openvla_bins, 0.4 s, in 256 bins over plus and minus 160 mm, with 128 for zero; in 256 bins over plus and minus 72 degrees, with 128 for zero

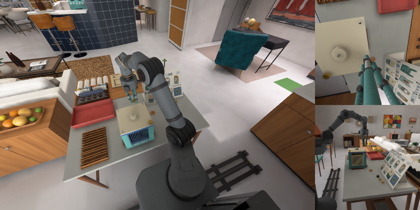R -171 -35 828, 2 66 75, -82 -42 39, 26. Base. Camera 874, 0 -67 -74

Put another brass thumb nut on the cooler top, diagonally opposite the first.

61 149 102 127 100 100 0 128 128 128
